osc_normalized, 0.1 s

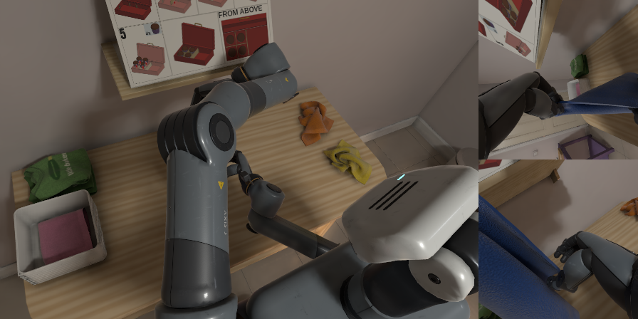R 556 -35 956, 63 65 -41, 71 -70 -2, 42, tips 17 17 124, 26 76 125, 6 76 125, -15 76 121. L 550 10 1153, -45 55 -71, -78 -63 0, 0, tips 16 -45 123, 24 -55 126, 6 -51 125, -13 -47 121. Base. Camera 66 227 1757, 48 -34 -81, -46 -88 10

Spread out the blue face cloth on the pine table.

[0.000, 0.000, 0.000, 0.000, 0.000, 0.000, 0.12, 0.000, 0.000, 0.000, 0.000, 0.000, 0.000, 0.000, 0.000, 0.000, 0.000, 0.000, 0.000, 0.000, 0.000, 0.000, 0.000, 0.000, 0.000, 1.00, 0.000, 0.000, 0.000, 0.000, 0.000, 0.000, 0.000, 0.000, 0.000, 0.000, 0.000, 0.000, 0.000, 0.000, 0.000]
